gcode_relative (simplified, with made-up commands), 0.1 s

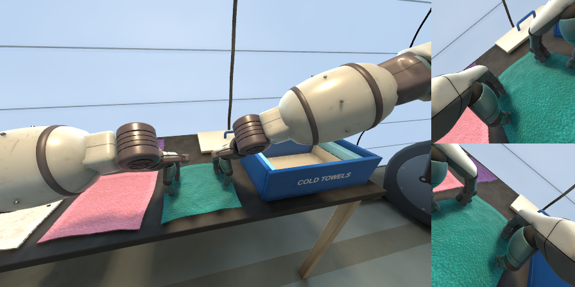R 693 -131 27, 0 -1 -100, 98 18 0, 49, tips 21 24 153, 30 93 154, 6 93 154. L 688 57 27, 0 0 -100, -99 13 0, 50, tips 21 -23 153, 30 -93 155, 6 -93 154. Base. Head -11 29. Camera 275 -18 407, 86 -17 -48, -20 -98 0

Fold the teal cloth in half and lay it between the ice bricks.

T1 G91 G1 X0.0 Y0.0 Z-1.5 A0.0 B0.0 C0.0 S49.3
T2 G91 G1 X0.0 Y0.0 Z-1.4 A0.0 B0.0 C0.0 S50.0
